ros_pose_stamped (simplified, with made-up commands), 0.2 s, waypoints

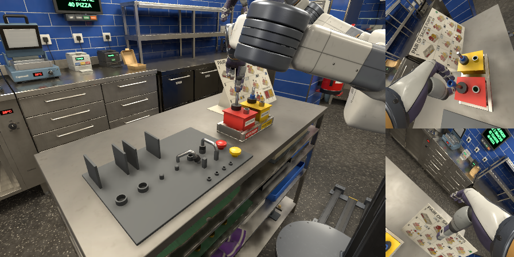R 623 -125 445, 0 0 -100, 100 0 0, 96, tips 15 -12 123, 21 106 124, 4 106 125, -13 107 122, -28 104 102. L 495 83 198, 1 -1 -100, -32 95 -1, 14, tips 15 -33 124, 24 -62 125, 7 -62 125, -10 -43 56, -22 -41 51. Base. Camera 199 843 421, 50 -74 -45, -83 -56 0
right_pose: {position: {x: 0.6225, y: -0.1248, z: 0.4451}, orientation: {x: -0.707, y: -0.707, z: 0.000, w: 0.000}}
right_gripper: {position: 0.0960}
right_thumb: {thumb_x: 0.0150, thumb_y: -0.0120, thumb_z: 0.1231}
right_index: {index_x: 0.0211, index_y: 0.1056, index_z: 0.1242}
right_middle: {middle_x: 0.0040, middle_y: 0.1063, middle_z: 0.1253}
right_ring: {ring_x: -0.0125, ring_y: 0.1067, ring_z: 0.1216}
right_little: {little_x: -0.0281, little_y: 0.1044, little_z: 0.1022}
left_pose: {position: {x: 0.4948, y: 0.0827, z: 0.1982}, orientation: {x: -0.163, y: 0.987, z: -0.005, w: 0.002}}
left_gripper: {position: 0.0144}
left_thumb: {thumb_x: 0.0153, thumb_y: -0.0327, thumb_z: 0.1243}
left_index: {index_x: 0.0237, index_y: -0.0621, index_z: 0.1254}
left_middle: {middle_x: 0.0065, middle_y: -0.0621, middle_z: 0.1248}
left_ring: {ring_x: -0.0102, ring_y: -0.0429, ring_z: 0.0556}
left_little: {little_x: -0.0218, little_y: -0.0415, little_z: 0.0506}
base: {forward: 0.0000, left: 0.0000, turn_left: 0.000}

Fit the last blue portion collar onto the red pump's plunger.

right_pose: {position: {x: 0.6227, y: -0.1249, z: 0.4450}, orientation: {x: -0.707, y: -0.707, z: 0.000, w: 0.000}}
left_pose: {position: {x: 0.4945, y: 0.0825, z: 0.1943}, orientation: {x: -0.163, y: 0.987, z: -0.005, w: 0.002}}
left_gripper: {position: 0.0000}
left_thumb: {thumb_x: 0.0162, thumb_y: -0.0432, thumb_z: 0.1213}
left_index: {index_x: 0.0228, index_y: -0.0567, index_z: 0.1234}
left_middle: {middle_x: 0.0063, middle_y: -0.0565, middle_z: 0.1224}
left_ring: {ring_x: -0.0105, ring_y: -0.0424, ring_z: 0.0561}
left_little: {little_x: -0.0211, little_y: -0.0407, little_z: 0.0513}
